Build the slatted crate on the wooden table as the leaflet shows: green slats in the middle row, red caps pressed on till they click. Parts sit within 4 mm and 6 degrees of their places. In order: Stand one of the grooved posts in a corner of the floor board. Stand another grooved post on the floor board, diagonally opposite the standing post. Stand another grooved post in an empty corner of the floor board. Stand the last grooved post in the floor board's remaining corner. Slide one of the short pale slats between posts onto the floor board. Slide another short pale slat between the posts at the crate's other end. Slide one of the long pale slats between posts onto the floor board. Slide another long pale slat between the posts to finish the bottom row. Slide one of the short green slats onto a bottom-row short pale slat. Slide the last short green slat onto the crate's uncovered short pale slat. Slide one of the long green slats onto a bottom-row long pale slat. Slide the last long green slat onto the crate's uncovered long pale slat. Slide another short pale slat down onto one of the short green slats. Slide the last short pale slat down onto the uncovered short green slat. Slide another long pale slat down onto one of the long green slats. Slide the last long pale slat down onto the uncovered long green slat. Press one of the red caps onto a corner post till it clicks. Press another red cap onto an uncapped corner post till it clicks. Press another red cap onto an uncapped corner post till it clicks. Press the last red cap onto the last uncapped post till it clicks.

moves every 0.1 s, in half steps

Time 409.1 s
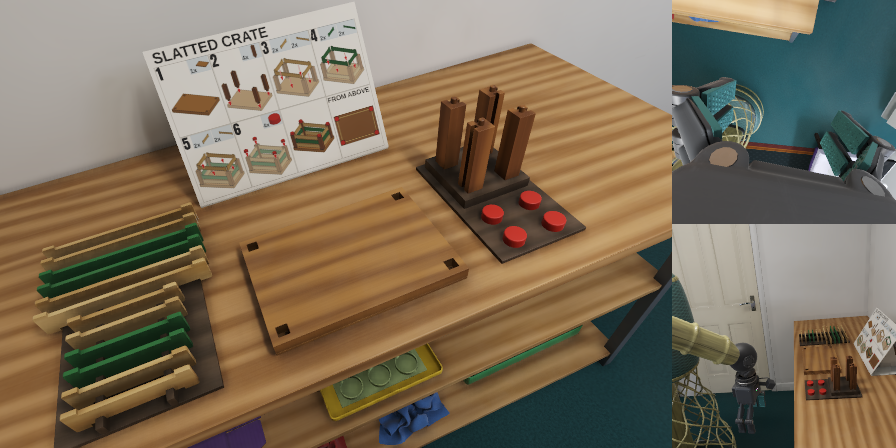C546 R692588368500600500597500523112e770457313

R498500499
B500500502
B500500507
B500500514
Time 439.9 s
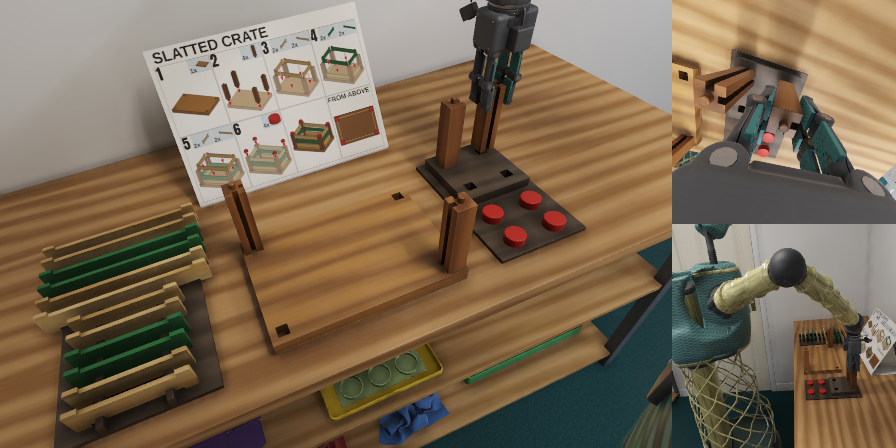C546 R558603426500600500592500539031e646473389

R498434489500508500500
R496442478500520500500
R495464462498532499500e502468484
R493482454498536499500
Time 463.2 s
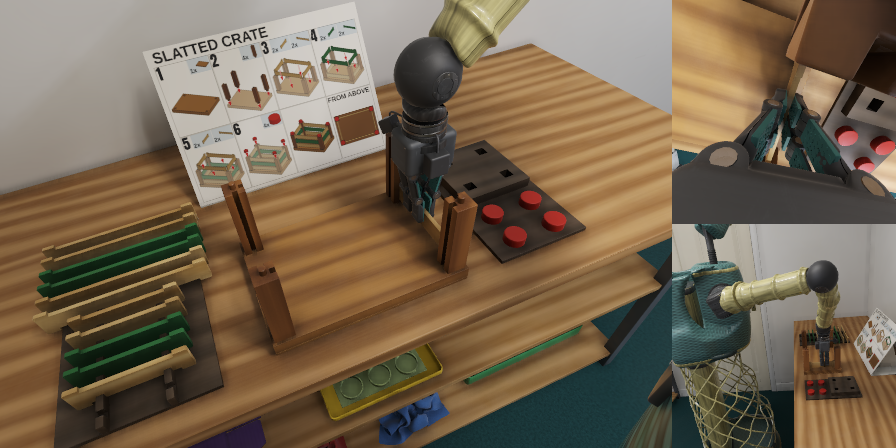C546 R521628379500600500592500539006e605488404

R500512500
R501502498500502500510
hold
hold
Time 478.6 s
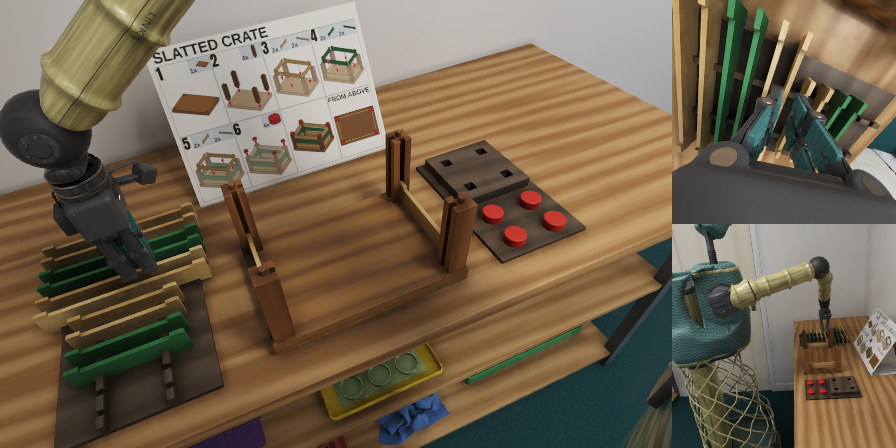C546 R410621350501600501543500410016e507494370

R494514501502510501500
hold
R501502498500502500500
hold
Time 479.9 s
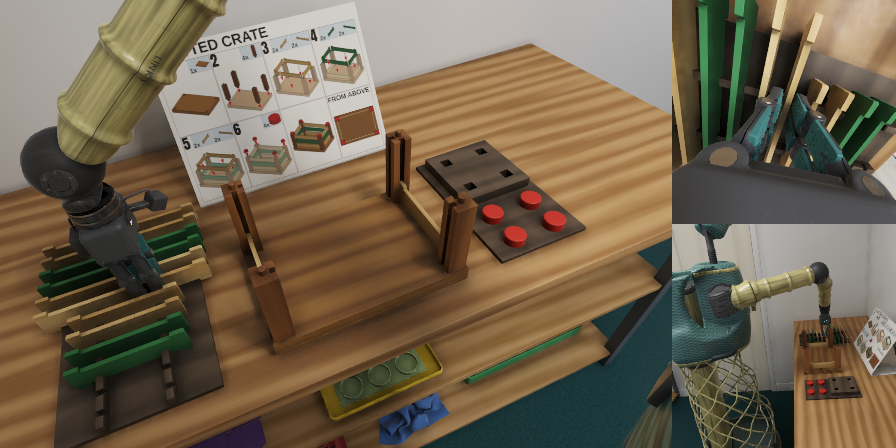C546 R410632350501600501538500408016e503501369

hold
hold
R498500499500500500484
hold
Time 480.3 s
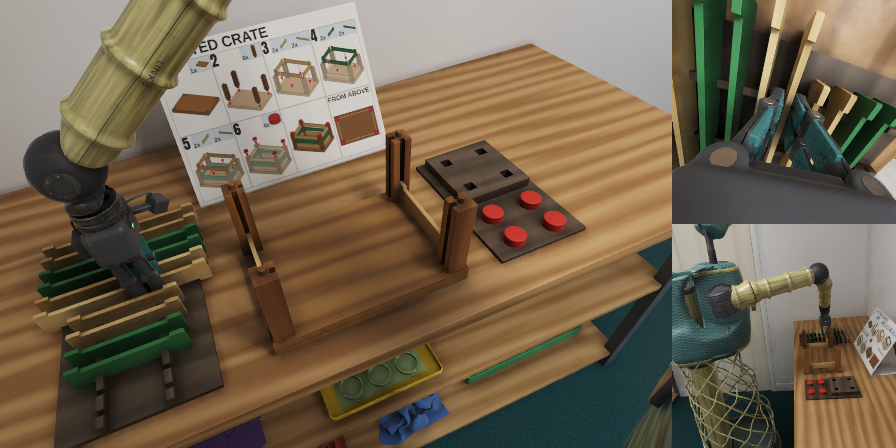C546 R410633349501600501538500408007e503502368

R500500500
hold
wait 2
R500486500
R500470500
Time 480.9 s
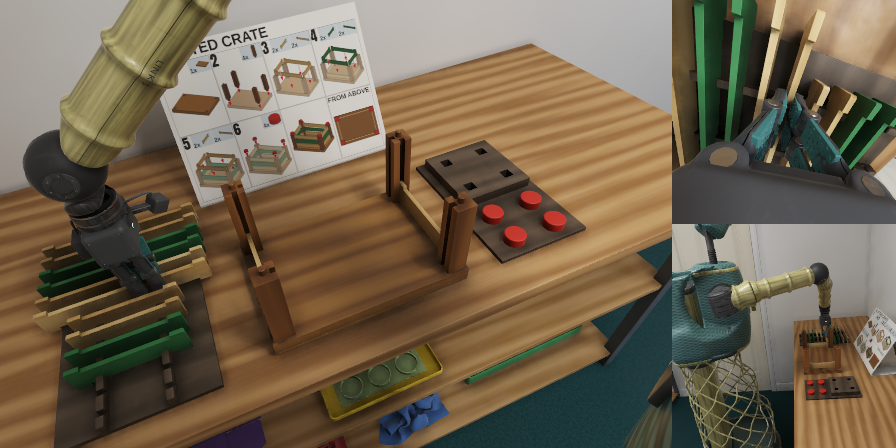C546 R410632349501600501538501408006e503501369

R500444500
R501422498
R501404498
R501396498e524430500
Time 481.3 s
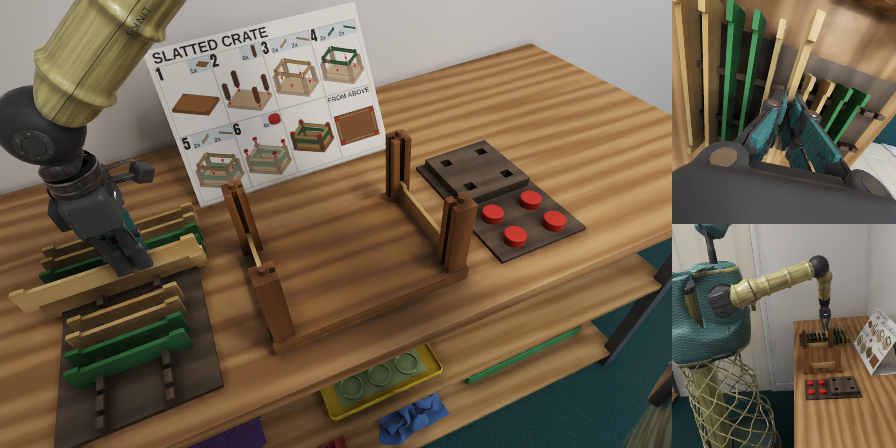C546 R410616350500600501538501408006e507491370

R502394501e527430500
R509396504e531436505
R526410511e542440513
R547432521e554446521
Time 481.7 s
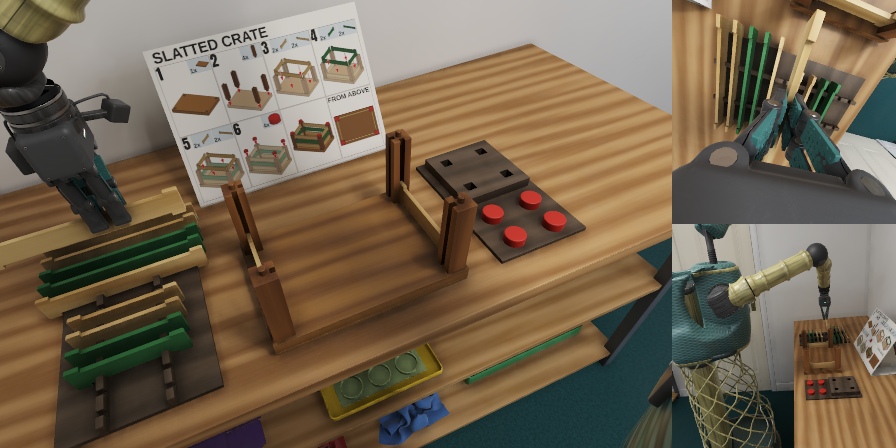C546 R412594351500600501538501408006e515475371

R570464532e566458532
R588490542500500500500
R596502544
R596502544
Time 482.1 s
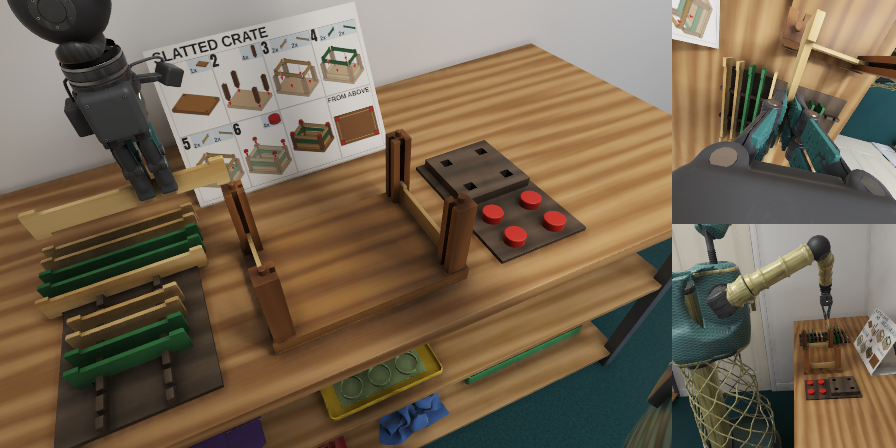C546 R430589359499600501538501408006e531467379

R596502544
R596502544e579480531
R596502544e581480528
R596502544e584484527
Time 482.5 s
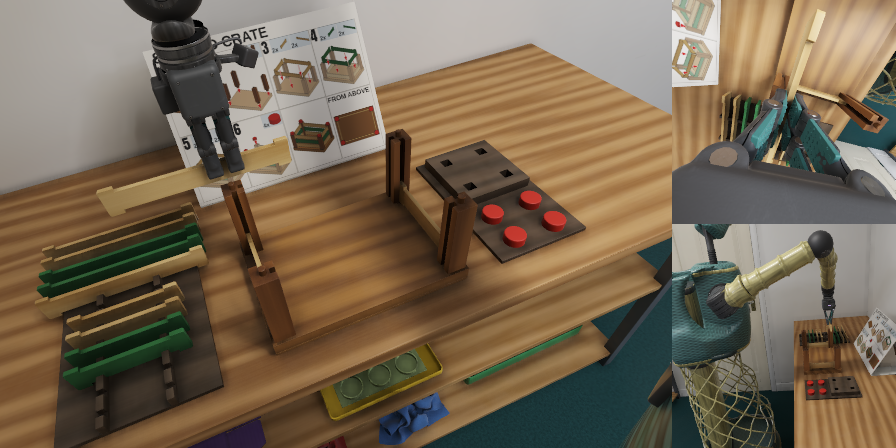C546 R452590369500600501538501408006e549463386

R596502544e585488526
R595502543e585490521
R595502543
R592502540
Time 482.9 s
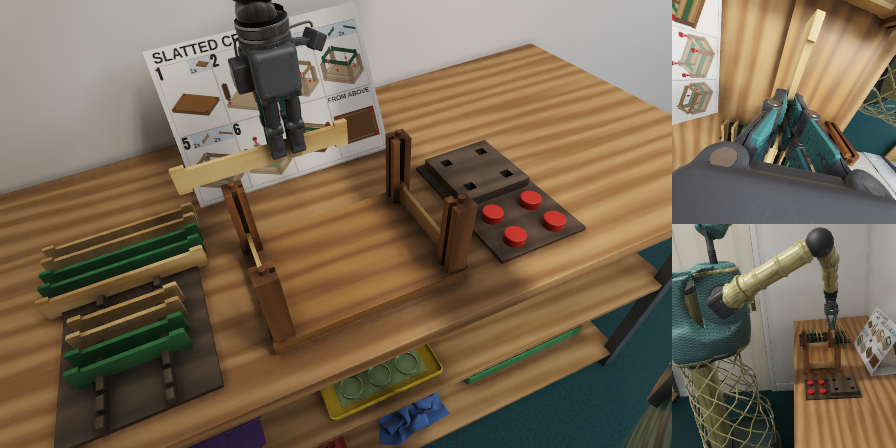C546 R473591379500600501538501408006e569460392

R579500537
R564502531
R542502520
R525500513
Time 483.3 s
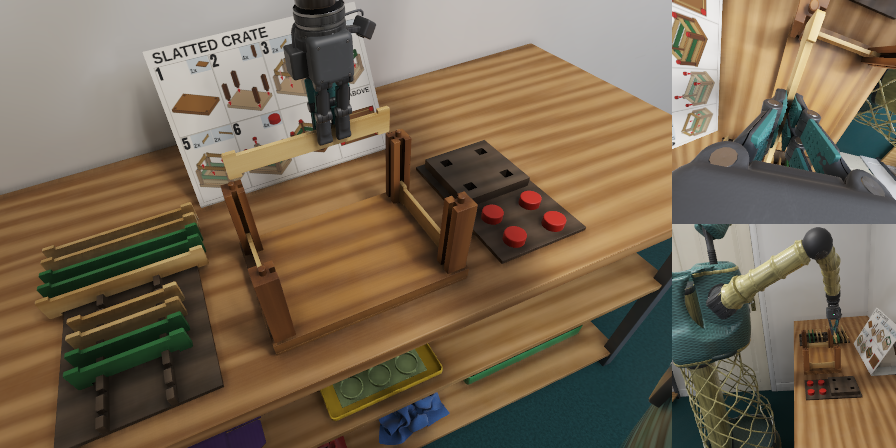C546 R488591386500600501538501408006e584460394

hold
R503498500
hold
hold
hold
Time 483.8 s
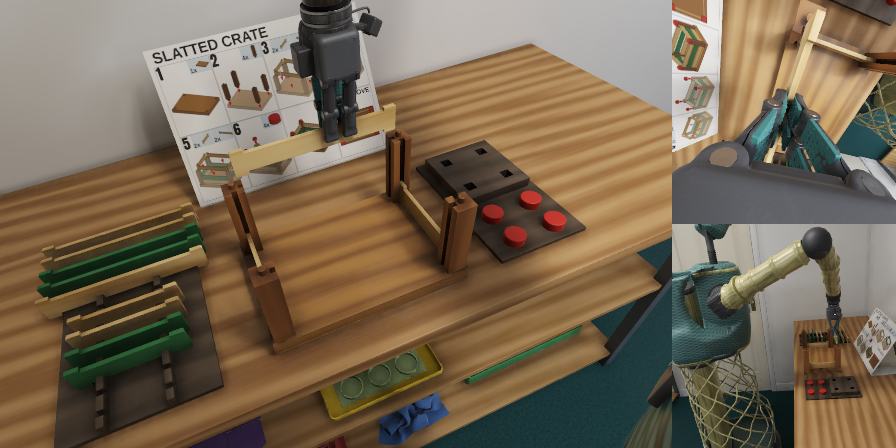C546 R490591386500600501538501408006e585460394

R498508499
R498518499
R498522499
R498520499
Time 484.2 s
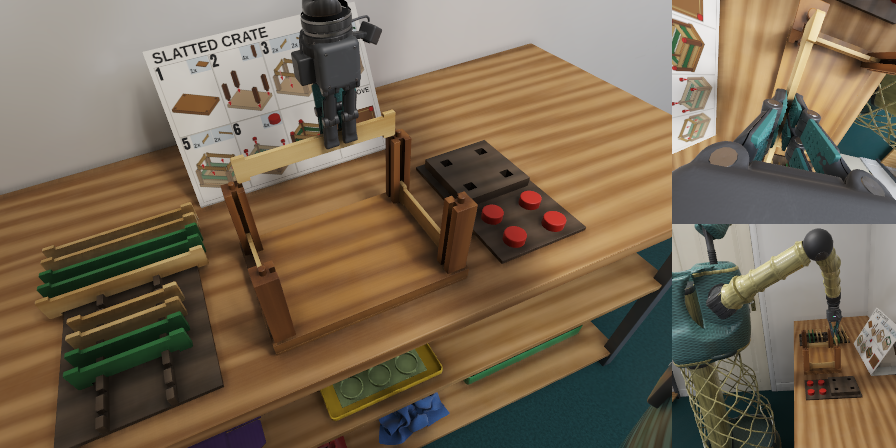C546 R489594386500600501538501408006e584462395

R500518500
R500516500
hold
hold
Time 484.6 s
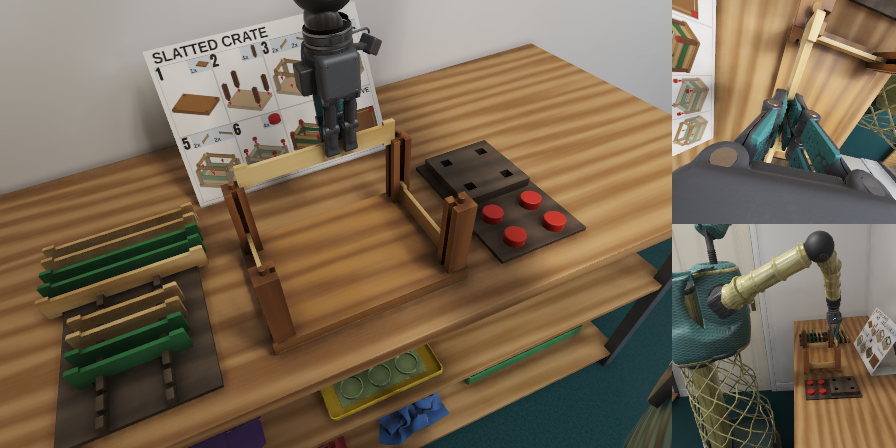C546 R489597386500600501538501408006e582463395

hold
R501500498
hold
hold
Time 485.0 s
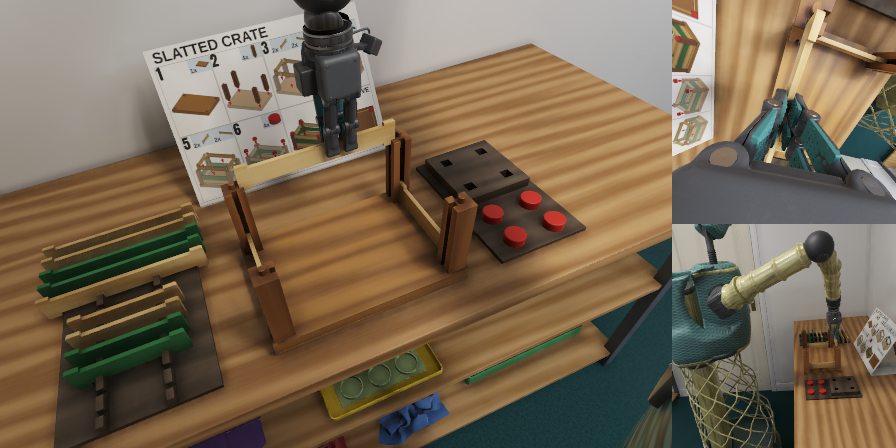C546 R489597386500600501538501408006e582463395

hold
hold
R501512498
R500530500
R498554499
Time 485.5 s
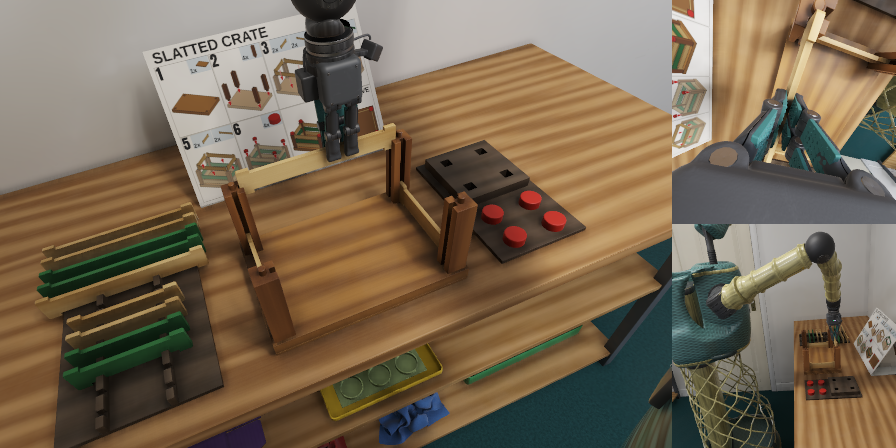C546 R490601386500600501538501408006e581465396

R498572499
R500582500
R500582500
R501576498
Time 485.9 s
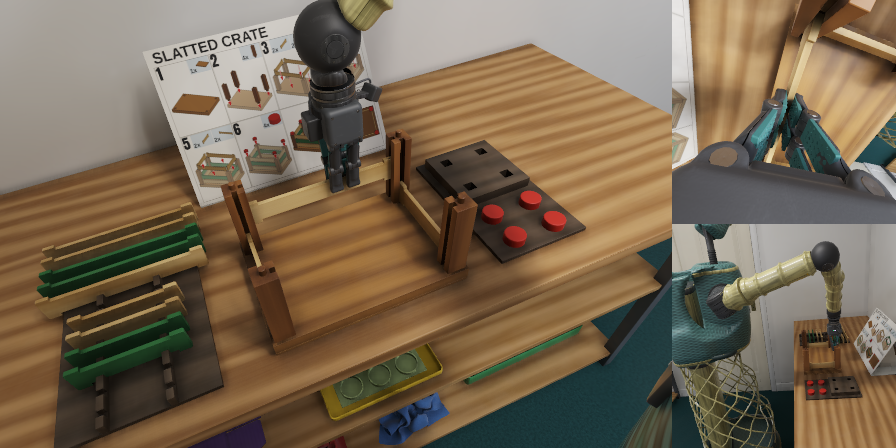C546 R489618386501600501538500408006e573475399

R500562500
R498542499
R500526497e483512500
R500512500
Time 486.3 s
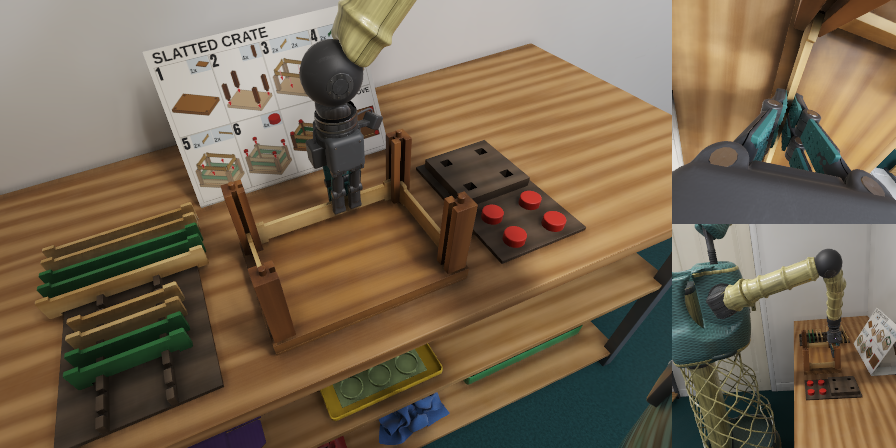C546 R489628386500600501538501408006e568481400

R500502500500500500510
hold
R500502500
hold
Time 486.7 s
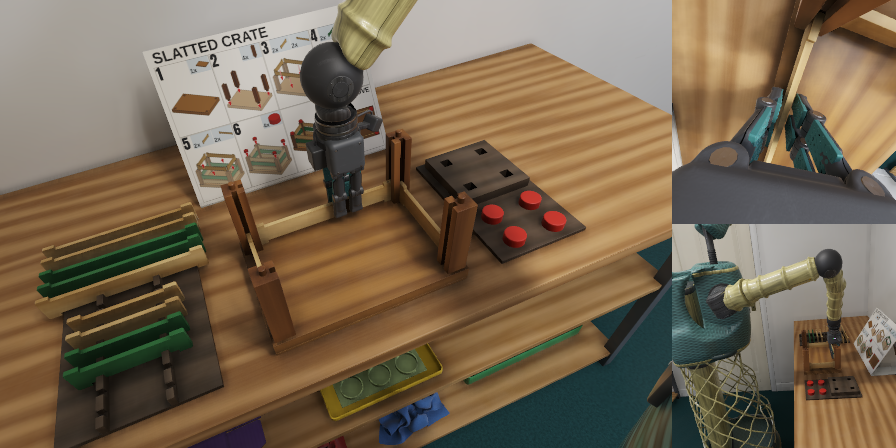C546 R489629386500600501538501408016e568481400

hold
hold
hold
hold
R500498500
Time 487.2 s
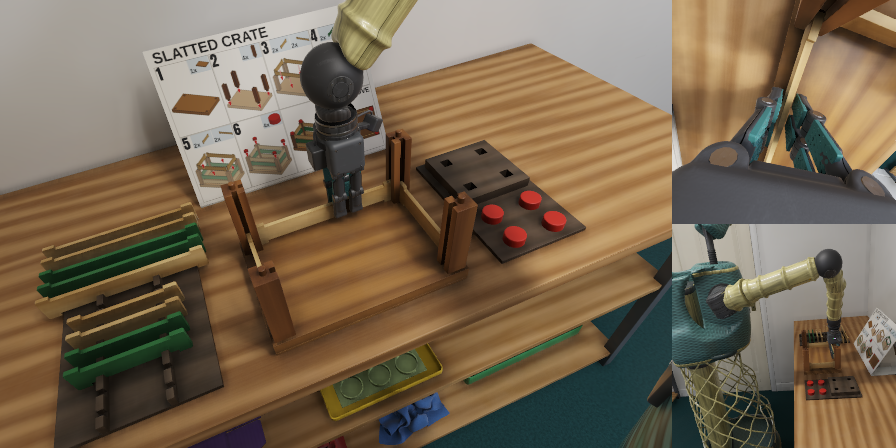C546 R489629386500600501538501408016e568481400

hold
hold
hold
R500488500
R500472500
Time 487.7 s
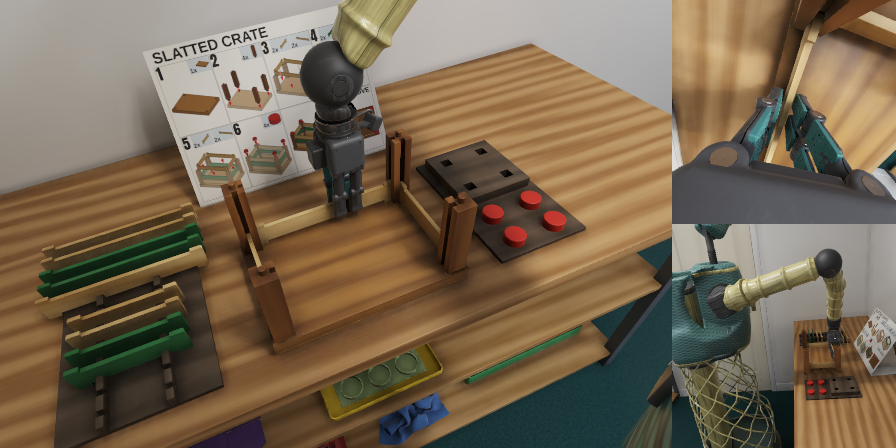C546 R489628386500600501538501408016e569480400

R498446499
R500422497
R500406497
R498398499
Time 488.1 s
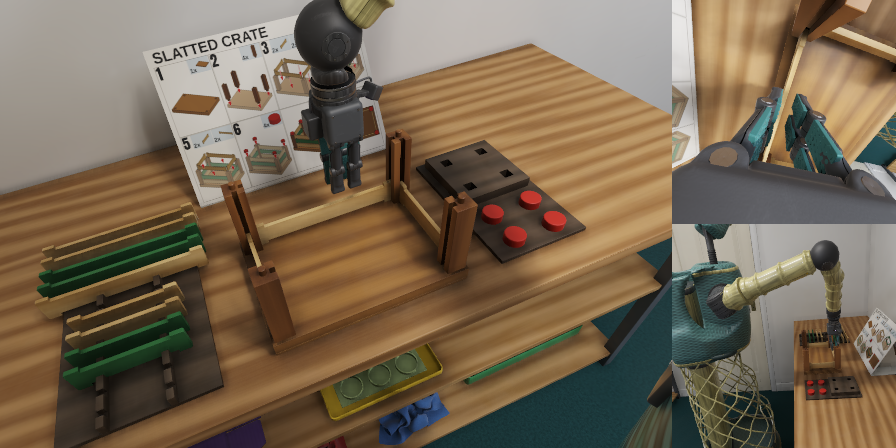C546 R489612386500600501538501408016e576471398

R500396500
R492402497
R462424485
R429452472
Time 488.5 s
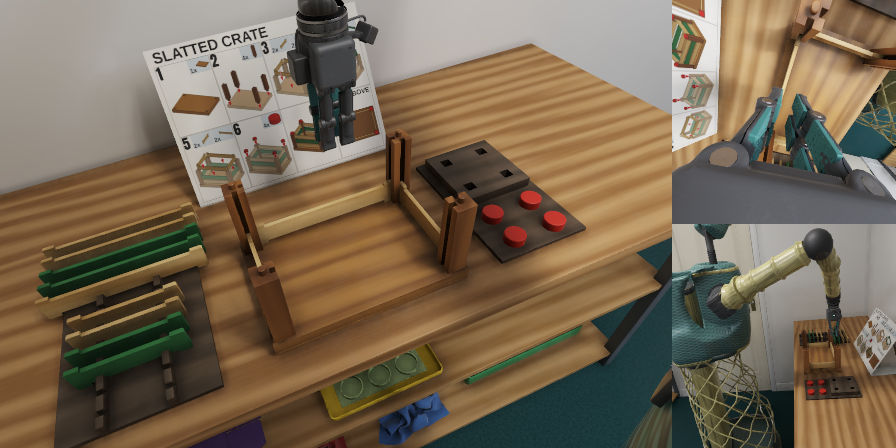C546 R486591385500600501538501408016e581461394

R407480466
R399496466
R402502465e403508481
R402500465
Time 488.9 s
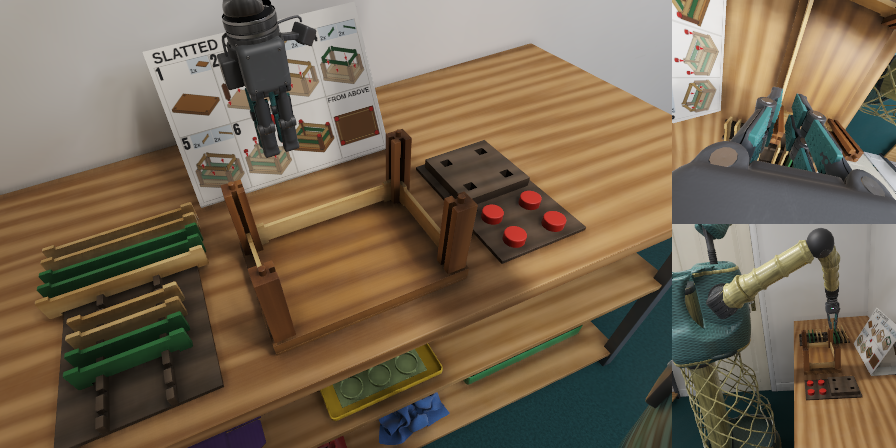C546 R465589378501600501538500408016e562461390

R401500464
R402502465
R402502465
R402500465
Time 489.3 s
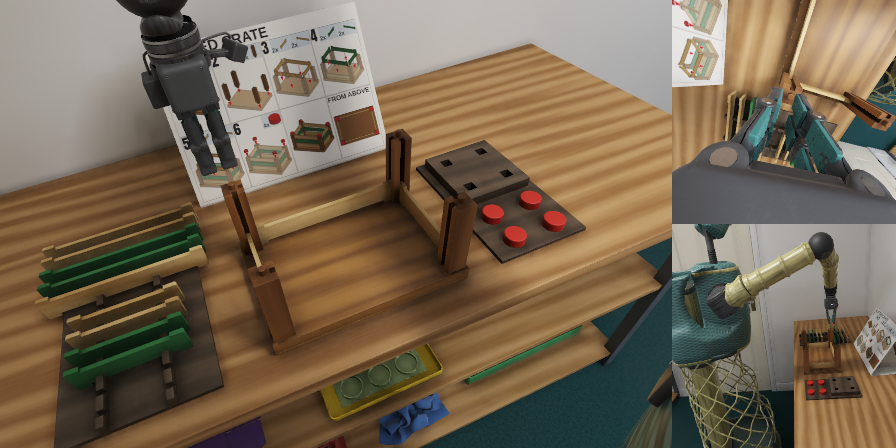C546 R443589370501600501538500408016e543466385

R403500464
R403502464
R404510466e420530461
R407520469e423536460
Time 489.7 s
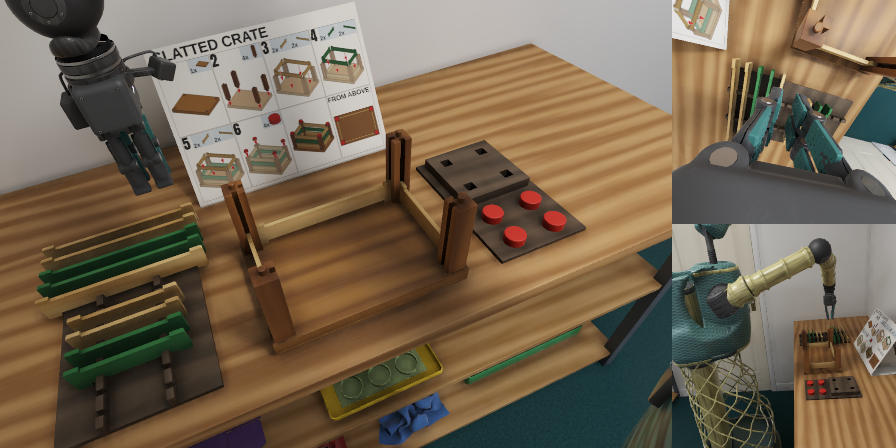C546 R422590362501600501538500408016e525472377

R430550475e433550470
R454580485e447562482
R471598492e456568489
R482598495e463566491
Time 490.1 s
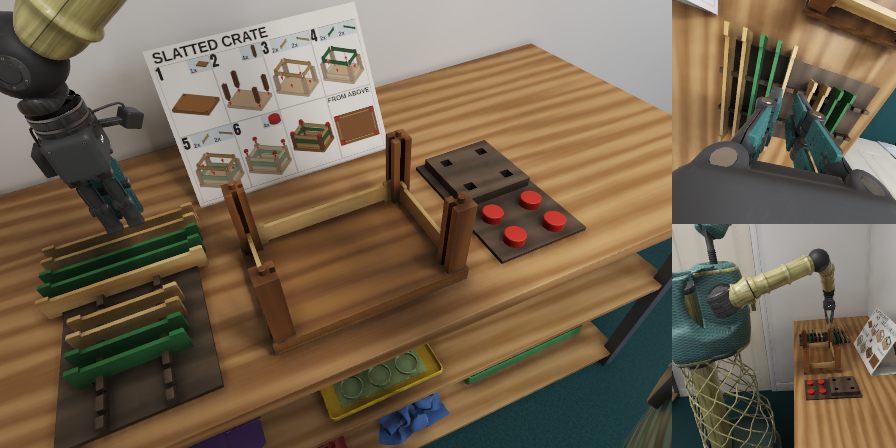C546 R409606358501600501538500408016e511486372

R489586495e473556493
R492570497e480544493
R494548498
R497528500
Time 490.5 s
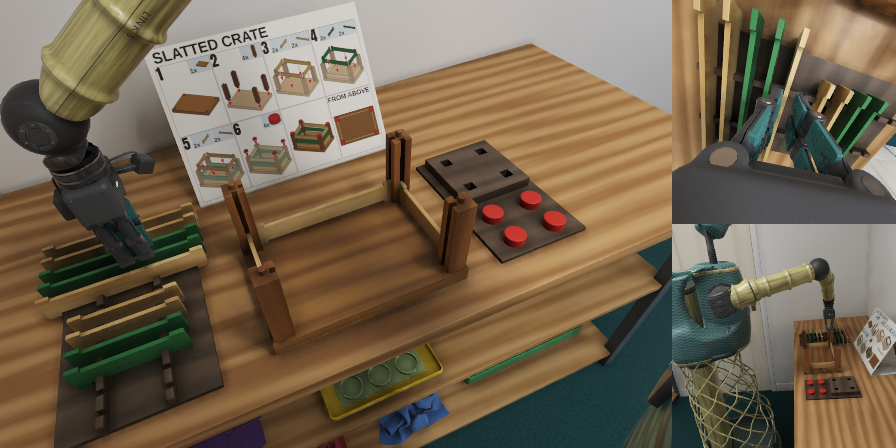C546 R407621356501600501538500408016e506496370

R500512500
R500502500
hold
R500500500
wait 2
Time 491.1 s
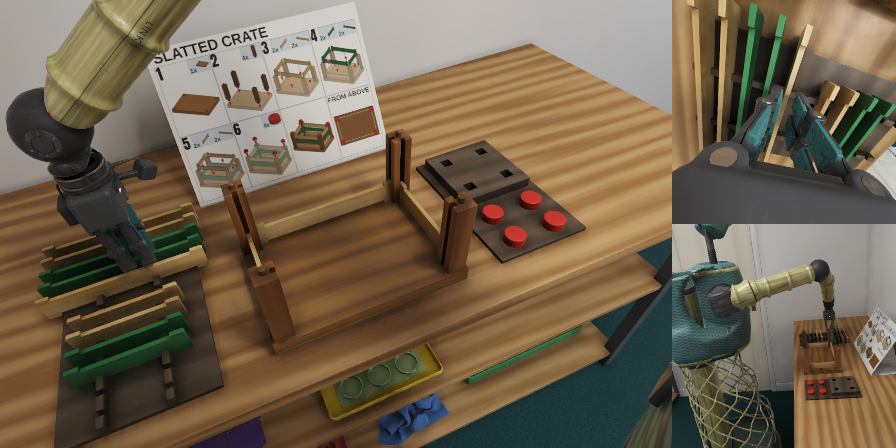C546 R407623357500600501538501408016e506498370

hold
R500508500
R500520500
R500536500
R500544500
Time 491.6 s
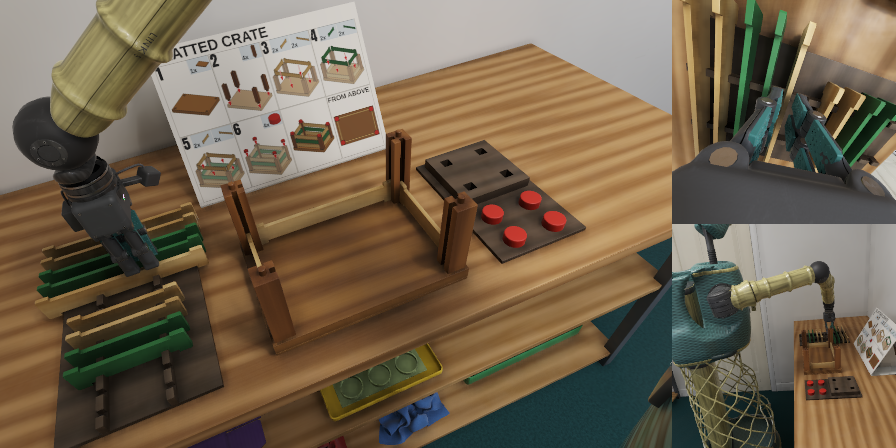C546 R407627357500600501538501408016e505501370

R501536498
R501520498
R500510500
hold
